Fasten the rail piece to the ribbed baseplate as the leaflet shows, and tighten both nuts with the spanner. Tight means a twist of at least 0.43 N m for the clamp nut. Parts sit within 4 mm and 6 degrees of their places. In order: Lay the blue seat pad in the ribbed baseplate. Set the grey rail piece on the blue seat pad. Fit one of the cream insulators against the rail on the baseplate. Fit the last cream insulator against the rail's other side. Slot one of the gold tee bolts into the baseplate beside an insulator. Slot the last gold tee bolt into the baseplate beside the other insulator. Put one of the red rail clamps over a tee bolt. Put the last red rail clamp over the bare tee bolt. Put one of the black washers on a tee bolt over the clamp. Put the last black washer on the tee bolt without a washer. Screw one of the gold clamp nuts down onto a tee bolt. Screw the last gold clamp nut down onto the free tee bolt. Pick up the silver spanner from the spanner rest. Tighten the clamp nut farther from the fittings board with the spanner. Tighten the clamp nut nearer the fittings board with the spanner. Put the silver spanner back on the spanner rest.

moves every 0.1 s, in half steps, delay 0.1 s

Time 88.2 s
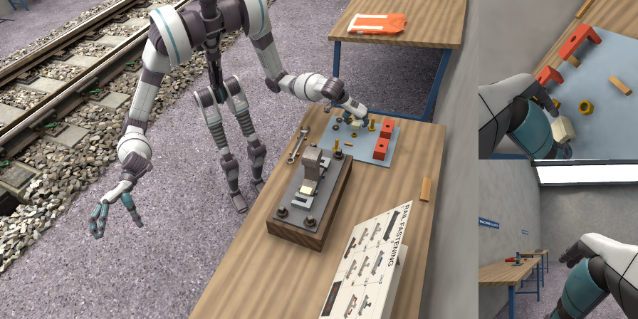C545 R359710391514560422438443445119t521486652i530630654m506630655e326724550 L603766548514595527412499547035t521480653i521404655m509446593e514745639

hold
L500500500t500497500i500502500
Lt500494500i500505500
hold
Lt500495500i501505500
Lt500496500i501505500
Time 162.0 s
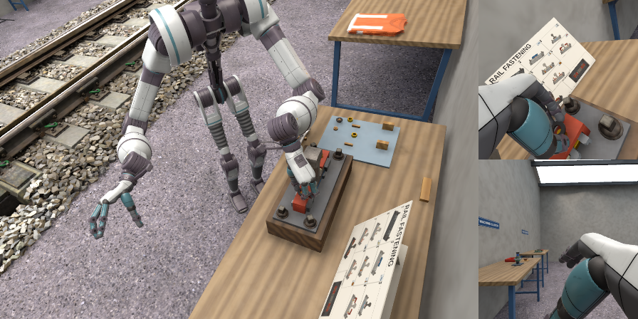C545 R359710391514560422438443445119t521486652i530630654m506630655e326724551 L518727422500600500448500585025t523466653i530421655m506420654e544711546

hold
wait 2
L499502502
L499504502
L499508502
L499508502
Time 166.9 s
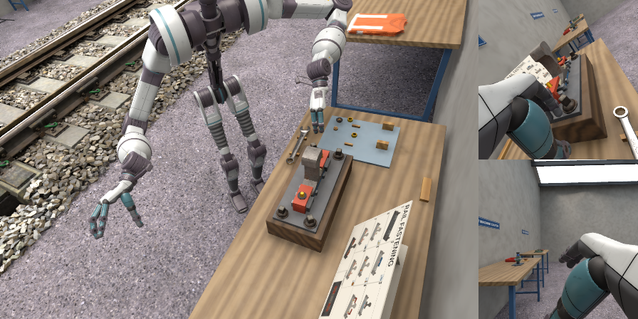C545 R359710391514560422439443445119t521486652i530630654m506630655e326724551 L552735518502597475516524596048t521476654i529408655m506408654e599665658

L573548595516520497500
L565544583515518499500
L556540572513514498500
L550538564513514498500
L543534559511514499500
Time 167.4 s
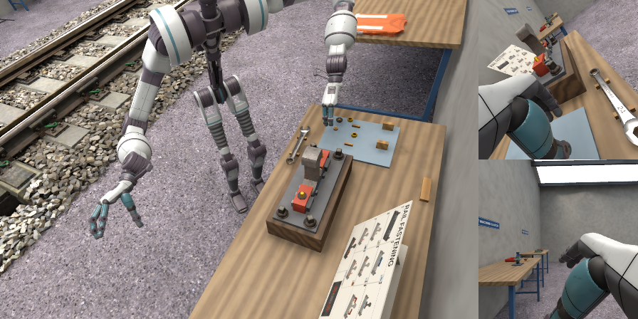C545 R359710391514560422439443445119t521486652i530630654m506630655e326724551 L569747542502599487532512594048t521476654i529408655m506408654e602634664

L541532554511512499500
L540530551511510499500
L540532556511512499500
Re500500500 L545536562510514501500e495492509
L543534559508514501500
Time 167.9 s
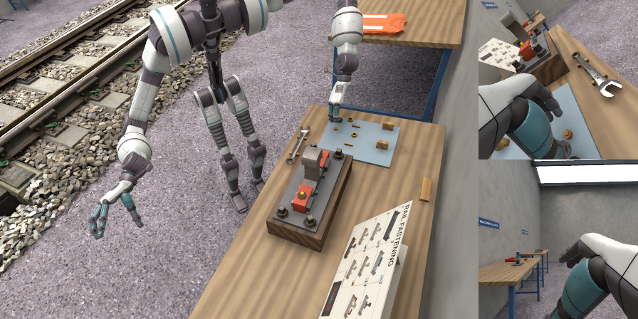C545 R358710391514560422438443445119t521486652i530630654m506630655e326724551 L580756558501600496543503590048t521476654i529408655m506408654e602626664

L532524543506510500500
L518514527504506499500
L507506511
hold
hold
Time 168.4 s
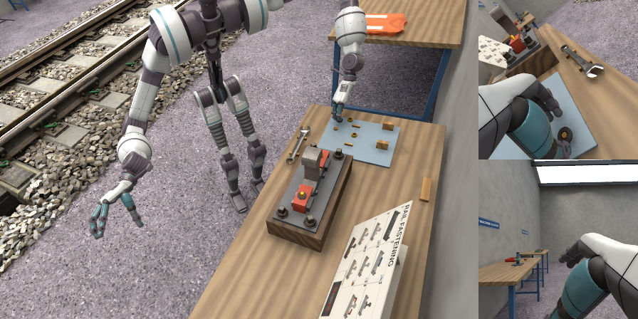C545 R359710391514560422438443445119t521486652i530630654m506630655e326724551 L586760566501600500549500587048t521476654i529408655m506408654e601625666

hold
L500506500
L502512501
L502520501502500501500
L503528499
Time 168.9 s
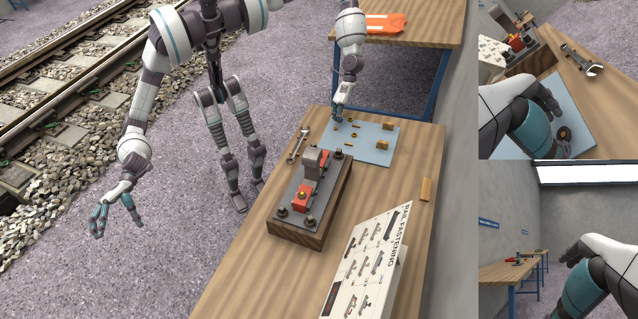C545 R359710391514560422438443445119t521486652i530630654m506630655e326724551 L586762566501600500549500587048t521476654i529408655m506408654e601627666

L501532498
L500528500
L502518501
L500510500
L500504500
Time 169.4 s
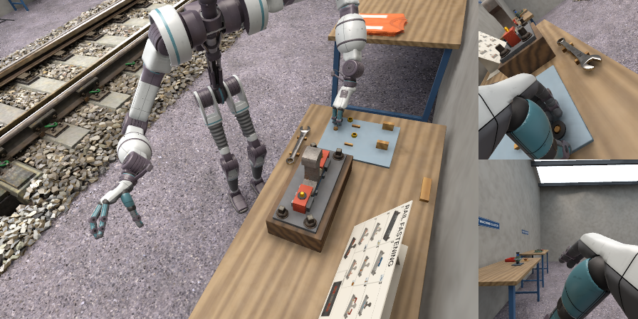C545 R359710391514560422439443445119t521486652i530630654m506630655e326724550 L586769566500600501549499587048t521476654i529408655m506408654e601633665

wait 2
Lt500496500i500503500m500502500
Lt500493500i500506500m500505500
hold
Lt500494500i500507500m500505500
Lt500495500i500507500m500505500
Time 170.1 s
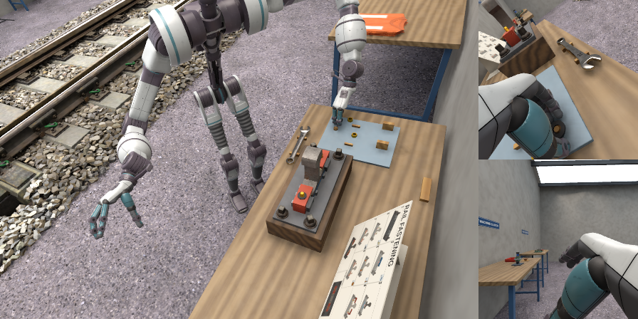C545 R359710391514560422438443445119t521486652i530630654m506630655e326724551 L586769566500600500549499587039t521471654i529412655m506412654e601634665

Lt500495500i500507500m500505500
Lt500495500i500507500m500505500
Lt500500499i500503499m500505500
Lm500502500
Lt500494498i500505498m500500499
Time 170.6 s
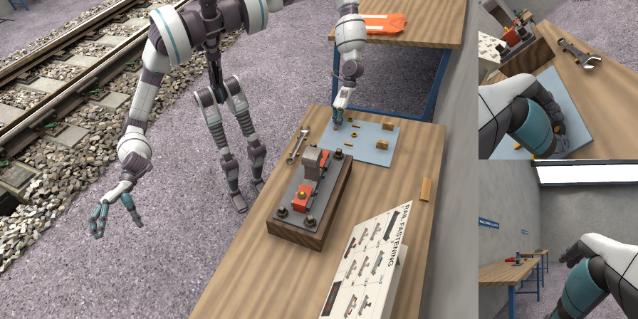C545 R358710391514560422438443445119t521486652i530630654m506630655e326724551 L586769566500600500549499587028t521467654i529419655m506418655e601634665

Lt501488498i500507499m500500499
Lt501486497i500508498m500502499
Lt501489498
L500498500t501492498i500506498
L500494500t500493499i500505499
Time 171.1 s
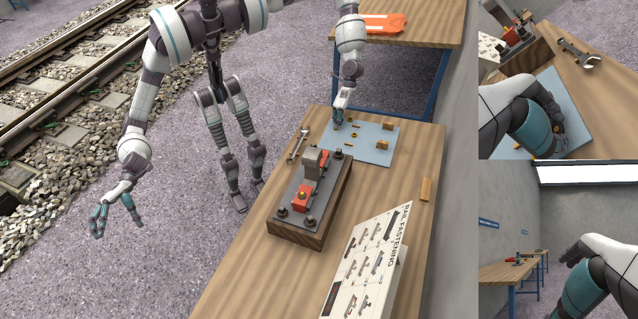C545 R359710391514560422438443445119t521486652i530630654m506630655e326724551 L586769566500600500549499587024t522464653i530422654m505418654e601634665

L500488500i500504499
L498482499
L500480500
L500480500
L500484500
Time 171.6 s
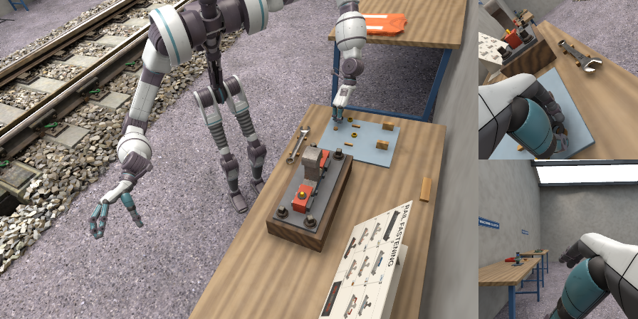C545 R359710391514560422438443445119t521486652i530630654m506630655e326724551 L586765566501600500549499587025t521465653i530422654m505418654e601630665

L500488500
hold
hold
hold
L494492487498496499500
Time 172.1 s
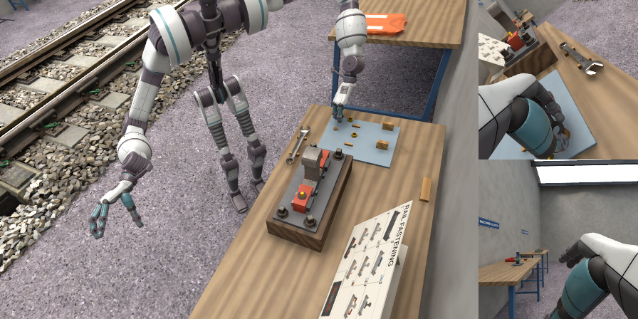C545 R359710391514560422438443445119t521486652i530630654m506630655e326724551 L586763566501600500549499587025t521465653i530422654m505418654e601628665

L487484477494492498500
L483480469494488498500
L481478464494488498500
L481476462492488497500
L481476464492486497500
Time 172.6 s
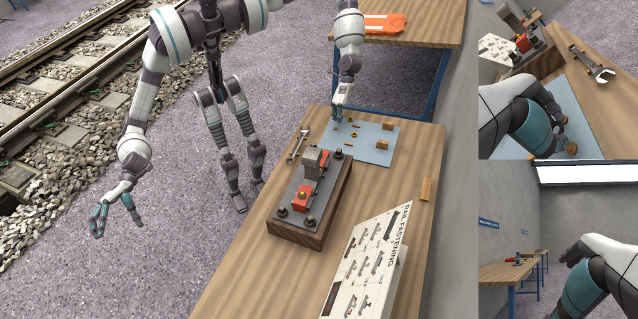C545 R358710391514560422438443445119t521486652i530630654m506630655e326724551 L583759559502600497542502591025t521465653i530422654m505418654e601627665

L481476464492486497500
L480478466492488497500
L481478464492488499500
L483478464492488499500
L482478466492488499500
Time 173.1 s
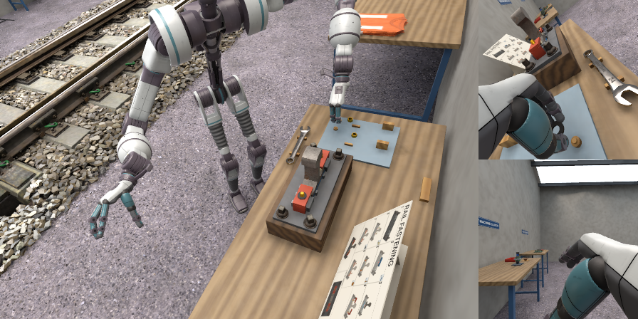C545 R359710391514560422438443445119t521486652i530630654m506630655e326724550 L578753549505599491531507595024t521465653i530422654m505418654e602629665

L484478467492486497500
L477474456492484499500
L469462435490478499500
L463454422487472500500
L458446405487468502500t502491498m501504498
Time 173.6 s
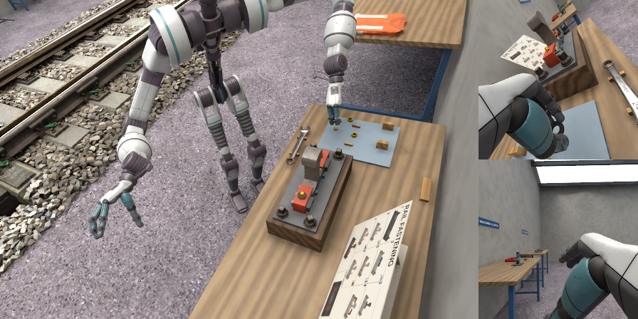C545 R359710391514560422438443445119t521486652i530630654m506630655e326724551 L572745537508598484517514598024t521465653i530422654m505418654e602635664

L452440393489464502500t502490498i499505499m501505498
L452440386494464506500t502489497i499506498e500626424
L454442387501464509500i499506499e497630398
L456448388507466511500e490630374
L458456393511466510500t500490498e482620354
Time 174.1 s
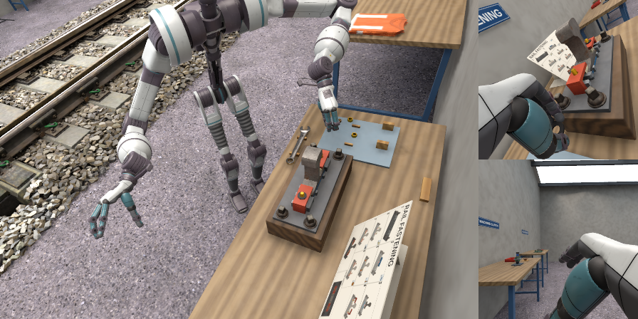C545 R359710391514560422438443445119t521486652i530630654m506630655e326724550 L560730509509598480484521596024t523464653i530422655m506418654e602664647

L460466393514468509500
L458476393514470509500
L454492398516474510500
L457508409515480507500
L464520426511484504500e459536391
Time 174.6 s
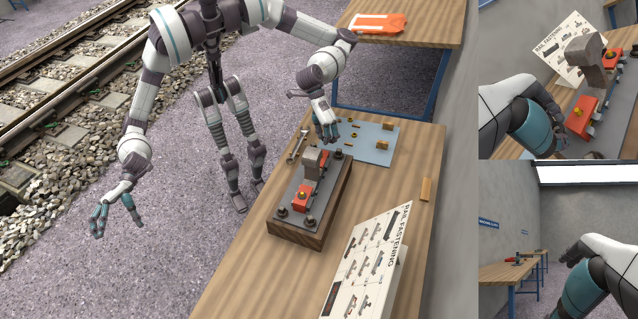C545 R359710391514561422438443445119t521486652i530630654m506630655e326724550 L549722480502600494455506589024t523464653i529422655m506418654e594691606

L476524454
L486516478503498499500
L496510494
L498502499500500500500t499493498i500504499m500503499
hold
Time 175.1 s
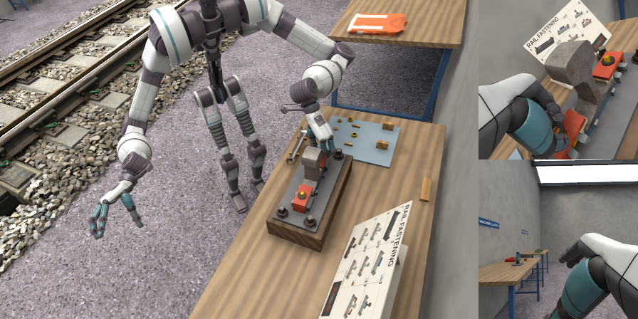C545 R359710391514560422438443445119t521486652i530630654m506630655e326724550 L543726469501600500449500586024t523464653i529422655m506418654e587696589

hold
L500502500
L502502501
L503506499
L501508498
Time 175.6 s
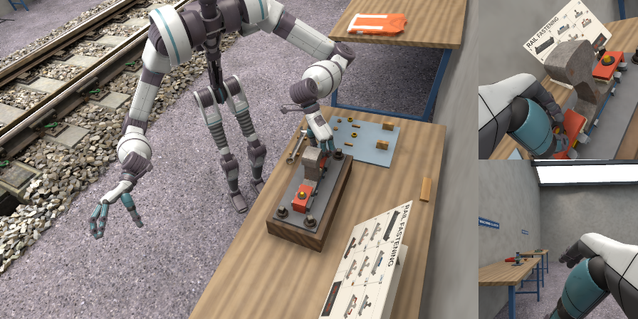C545 R358710391514560422438443445119t521486652i530630654m506630655e326724551 L543726469501600500448500586024t522465653i530422655m506418654e587697590

L498510499499498502500
L500510500
L500510500
L500506500
hold
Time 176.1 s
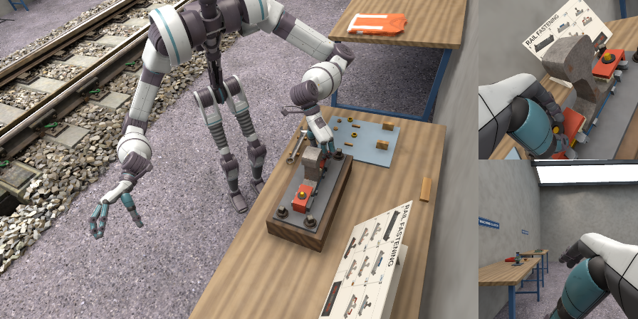C545 R359710391514560422438443445119t521486652i530630654m506630655e326724551 L543729469500600500448500585024t522465653i530422655m506418654e587698590

hold
Lt500494499i500503499m500502499
Lt500498500i500501500m500501500
Lt500501500i500499500m500499500
hold
Lt500501500i500499500m500499500
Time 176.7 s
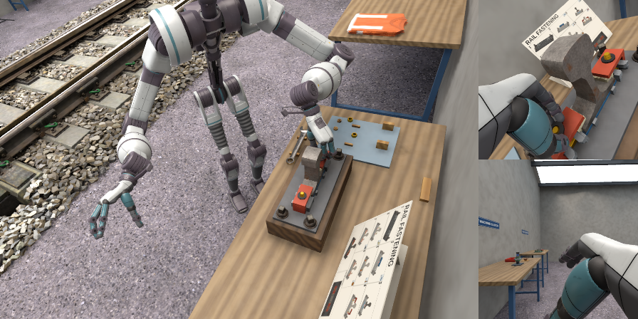C545 R359710391514560422438443445119t521486652i530630654m506630655e326724551 L543729469500600500448500585026t522466654i530421655m506417654e587698590

Li500499500m500499500
Lt500503500i500497500m500497500
Lt500506500i500492500m500493500
Lt500506499i500491499m500493500
Lm500496500
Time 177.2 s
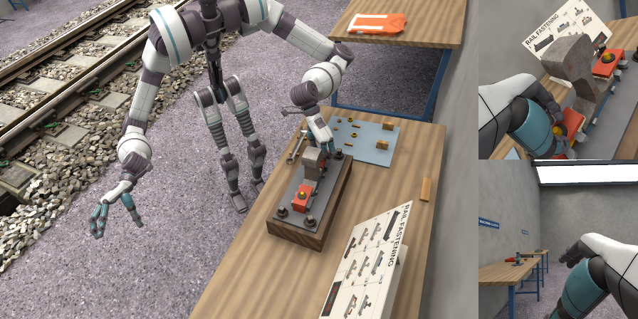C545 R359710391514560422438443445119t521486652i530630654m506630655e326724551 L543729469500600500448500585033t522469654i530417655m506414654e587698590

Lt500502500m500499500
Li500499500m500501500
hold
L500494500
L500488500
L500480500
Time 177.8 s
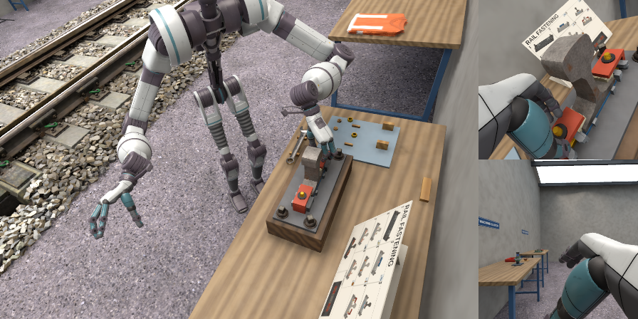C545 R359710391514560422438443445119t521486652i530630654m506630655e326724551 L543729469500600500448500585043t521473653i530410654m506410654e587698590

L500476500
L500476500
L500482500
hold
hold
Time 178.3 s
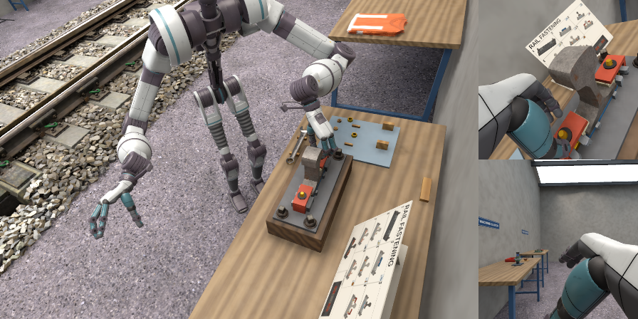C545 R359710391514560422438443445119t521486652i530630654m506630655e326724551 L543723469500600500448500585043t521473653i530410654m506410654e587696589

hold
Lt500501500i500498501m500501500
Lt499509502i498488503m500511495
Lt500522502i496477502m501526475
Lt500534499i493467498m502533452
Lt501528498i494476497m503523447
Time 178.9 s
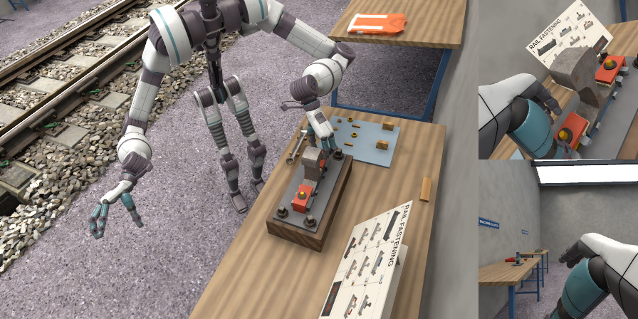C545 R359710391514560422438443445119t521486652i530630654m506630655e326724551 L543723469500600500448500585052t521483655i528398657m506423646e587696589

Lt501520496i496484496m502509466
Lt500509498m501502489
Li499497499m500500496
hold
hold
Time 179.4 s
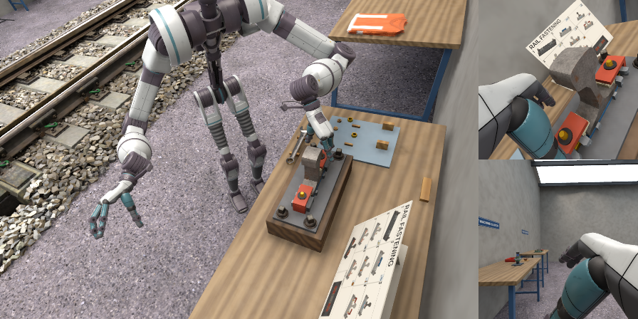C545 R359710391514560422438443445119t521486652i530630654m506630655e326724551 L543723469500600500448500585083t521513652i522374654m509446596e587696589

L509502510498498499500t500499500i500501500
L520504522496498499500t500495501i500506501
L536508542492496497500t500492501i500509501e523486563
L551512562489494494500t500490501i500510501e530480591
L563518581484494492500t500490500i500510500e533474621
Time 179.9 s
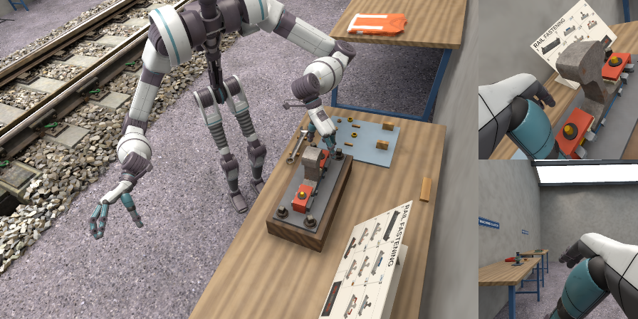C545 R358710390514560422438443445119t521486652i530630654m506630655e326724551 L547724473501600497446503584077t521509653i522377654m508446593e590695596

L570526593482492492500t500490500i500510500e532464642
L571532600484490492500t500489500i500510500e526450646
L572538598487490494500t500489500i500510500e521440638
L572548594492492497500t500488500i500511500e516432622
L572556588497492501500t500489500i500511500e514428602
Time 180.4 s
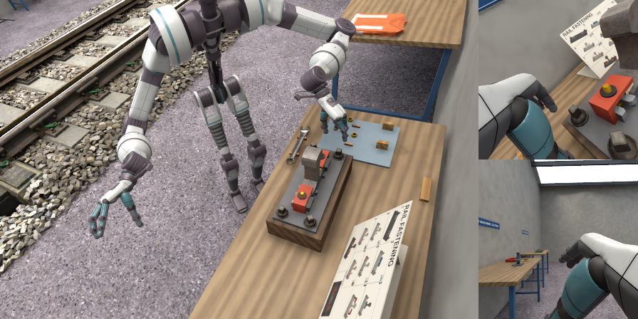C545 R359710391514560421439443445119t521486652i530630654m506630655e326724551 L566731497509598483441519578052t522492653i522393654m508446593e598683632

L573556584505490504500t500490500i500511500e512426578
L572562581512490508500t500491500i501511500e509430560
L573564578516490510500t500491500i500505500e508436545
L572566573518492510500t500492500i500504500
L563558564516492508500t500498500i500503500
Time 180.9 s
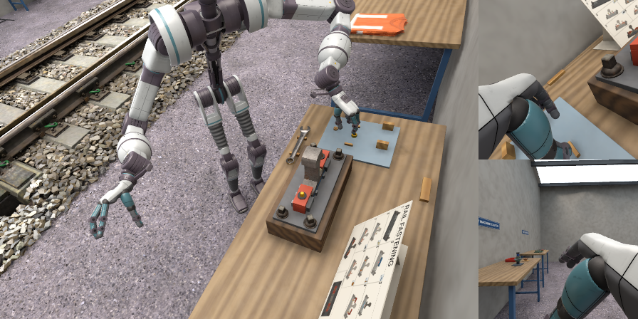C545 R359710391514560422439443445119t521486652i530630654m506630655e326724551 L586747521506599489433512574029t522477653i522409654m508446593e600664653

L552548552513492506500t500497500
L536534536509496505500t500499500
L522520522506498502500t500494499i500505499m500500497
L511508510504498501500t500498500i500501500m500499500
Lt500497500i500502500m500499500
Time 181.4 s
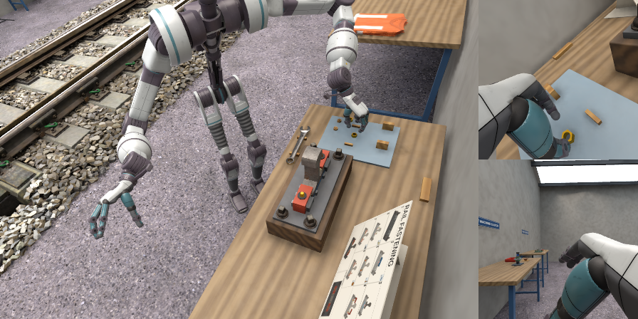C545 R359710391514560422439443445119t521486652i530630654m506630655e326724551 L598759534500600499430501571022t521472653i522413654m508446592e601657657

Lt500501501i500498501m500500502
L500500500t500501500
L500502500i500499500
L500506500
L500512500501500498500
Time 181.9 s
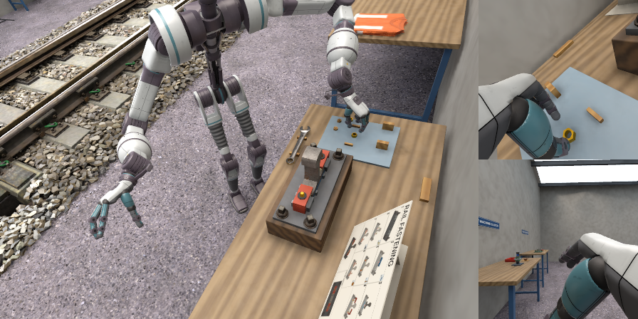C545 R359710391514560422438443445119t521486652i530630654m506630655e326724551 L598759534500600500429500571021t521471653i523412655m509446593e601657657

L500524500
L500532500
L500536500
L500532500
L500522500
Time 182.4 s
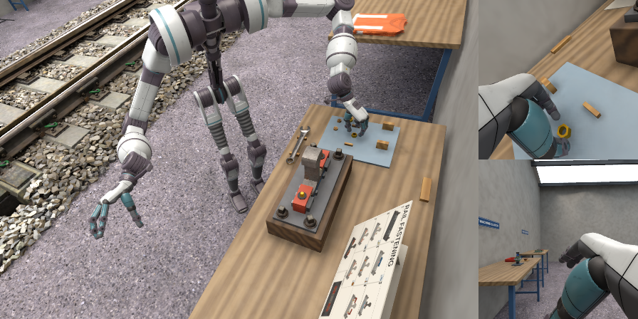C545 R359710391514560422438443445119t521486652i530630654m506630655e326724551 L599767534501600500429500571022t521471653i523412654m509446593e600662656

L498512499
hold
L500502500
Lt500498500i500501500
Lt500495500i500504500
hold
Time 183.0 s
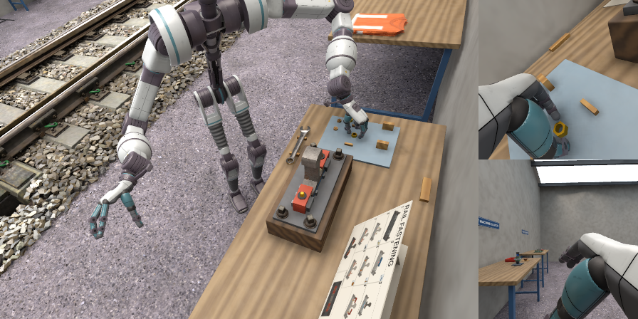C545 R359710391514560422438443445119t521486652i530630654m506630655e326724551 L598769534501600500429500571021t521470653i523413655m509446593e599664656

Lt500496500i500504500
Lt500496500i500504500
Li501504500
Lt500497500i501504500
Lt500496500i501504500
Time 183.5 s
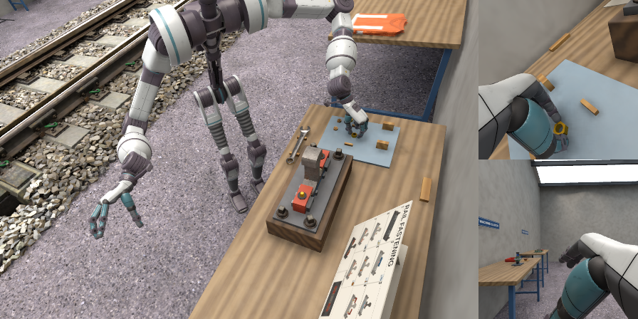C545 R359710391514560422438443445119t521486652i530630654m506630655e326724551 L598769534501600500429500571011t522464653i523419655m509446593e599664656

Li500504500
Lt500501500i499500500
Lt500497499i500504499m500500499
Lt500492498i501508498m500500496
Lt501488497i502511497
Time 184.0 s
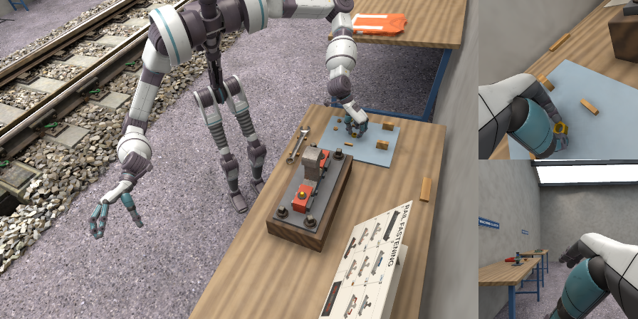C545 R359710391514560422438443445119t521486652i530630654m506630655e326724551 L598769534501600500429500571009t522462653i523421655m509446593e599664656

L500498500m500500496
L500494500t501489497i501511497m500500496
L500486500i501511497m500500496
L500482500m500500496
L500480500m500500496
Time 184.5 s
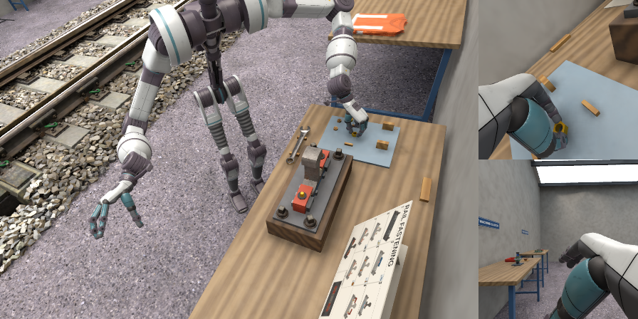C545 R359710391514560422438443445119t521486652i530630654m506630655e326724551 L599767534501600500429500571007t521461653i523422655m509446586e600663656

L498480499
L500482500m500500496
L500488500
L500494500
Lm500499498
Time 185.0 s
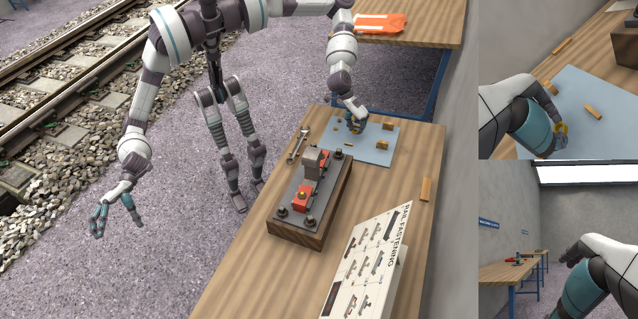C545 R359710391514560422438443445119t521486652i530630654m506630655e326724551 L598763534501600500429500571007t521461653i523422655m509446580e600660656

hold
hold
L499490491498500499500
L494476479496496499500
L489456463492492497500
L485438446489490496500e503516478
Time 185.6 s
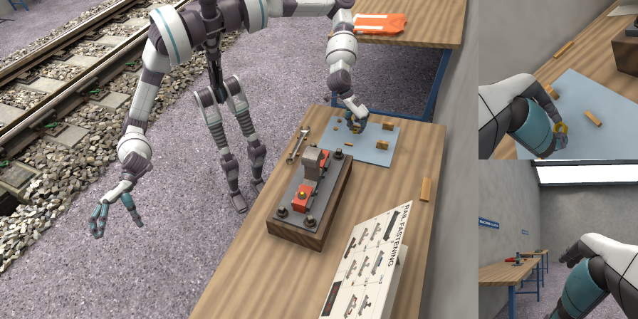C545 R359710391514560422438443445119t521486652i530630654m506630655e326724551 L598759531501600498428502569007t521461653i523422655m509445579e600661656

L481420430487488495500
L476408420484486497500
L476406416482484496500
L475410413482484496500
L471412410482486496500e492562425
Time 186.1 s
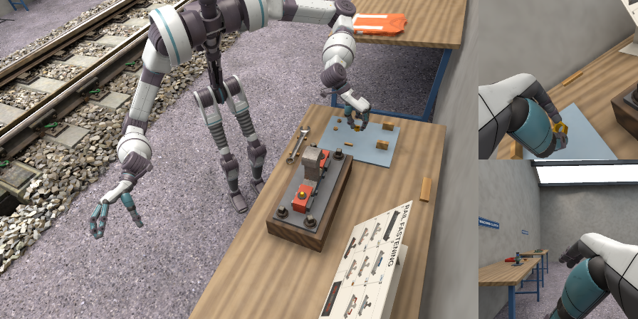C545 R359710391514560422438443445119t521486652i530630654m506630655e326724550 L592736510506599484420514558007t521461653i523422655m509445579e601670647

L470414407482486496500e489560414
L467420404482484496500e485564400
L464428401484484499500e480564385
L461434396487486500500e474558373
L460436393491486501500e467548362
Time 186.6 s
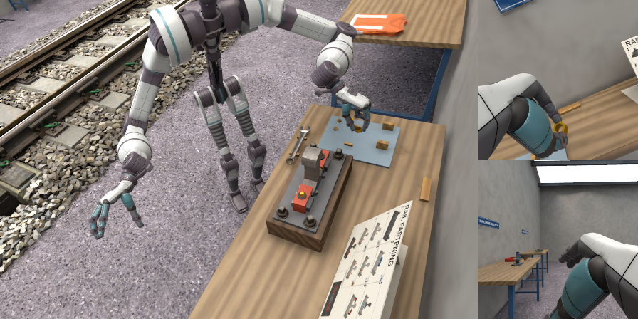C545 R359710391514561422438443445119t521486652i530630654m506630655e326724551 L584714484511595470413523543007t521461653i523422655m509445579e597687622

L455448390495486502500e460538351
L449460388499486504500e453528347
L446474385502484505500e445518346
L443488383504484506500e435508349
L439506386508486507500e429502355
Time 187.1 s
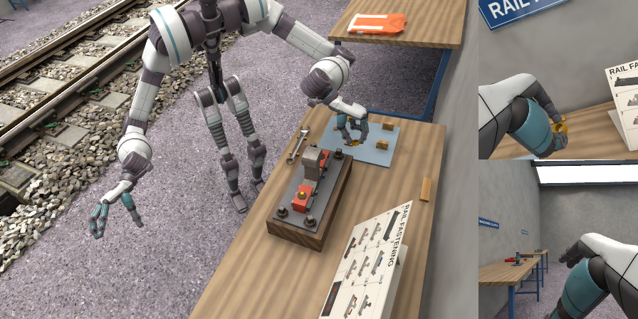C545 R359710391514560422438443445119t521486652i530630654m506630655e326724550 L571703453510595470407520530007t521461653i523422655m509445579e585696582

L436518390512486508500e422496364
L429534400516484510500e412494373
L420542412516484508500e408492386
L409550433516486508500e406496405
L400548453516486508500e407500420
